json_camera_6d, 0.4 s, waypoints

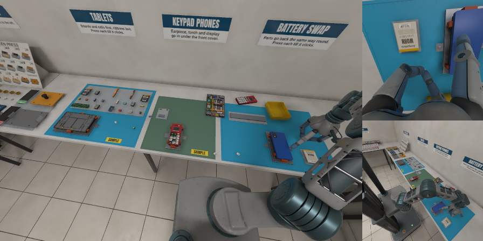R 656 89 718, -2 60 80, -52 -69 50, 0, tips 0 -6 157, 107 0 151, 0 8 158, -105 0 153. Base. Camera 693, 0 -59 -81
{"arm": {"position": [0.656, 0.089, 0.718], "rotation": [-0.852, 0.410, -0.327, -0.524, -0.686, 0.504], "gripper": 0.000, "thumb": [0.000, -0.006, 0.157], "index": [0.107, 0.000, 0.151], "middle": [0.000, 0.008, 0.158], "ring": [-0.105, 0.000, 0.153]}, "base": [0.000, 0.000, 0.000]}

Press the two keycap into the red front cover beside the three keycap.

{"arm": {"position": [0.555, 0.077, 0.708], "rotation": [-0.778, 0.506, -0.372, -0.629, -0.627, 0.461], "gripper": 0.000, "thumb": [0.000, 0.005, 0.151], "index": [0.101, 0.000, 0.155], "middle": [0.000, -0.009, 0.148], "ring": [-0.103, 0.000, 0.153]}, "base": [0.000, 0.000, 0.000]}
